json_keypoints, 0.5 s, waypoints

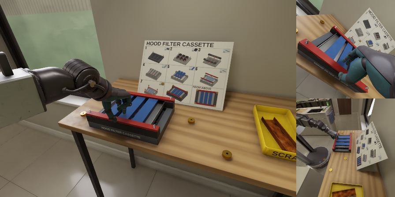R 630 -333 90, 2 -6 -100, 96 -28 4, 34, tips 15 23 122, 24 72 123, 6 72 123, -9 31 75, -18 32 66. Base. Camera 173 -515 425, 85 13 -50, 12 -99 -6
{"arm": {"points": [627.1, -325.8, 210.1, 604.0, -325.2, 89.3, 656.2, -340.6, 91.5], "thumb": [15.3, 22.8, 122.0], "index": [23.6, 72.1, 123.1], "middle": [6.1, 72.4, 123.3], "ring": [-8.5, 31.0, 74.6], "little": [-18.3, 32.3, 66.5]}, "base": [0.0, 0.0, 0.000]}

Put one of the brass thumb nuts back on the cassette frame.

{"arm": {"points": [656.3, -269.5, 231.7, 631.7, -274.7, 111.0, 687.7, -272.4, 112.5], "thumb": [15.4, 22.5, 122.6], "index": [23.6, 72.6, 123.1], "middle": [6.3, 73.6, 123.3], "ring": [-8.5, 31.6, 77.6], "little": [-18.3, 32.6, 71.2]}, "base": [0.0, 0.1, 0.000]}
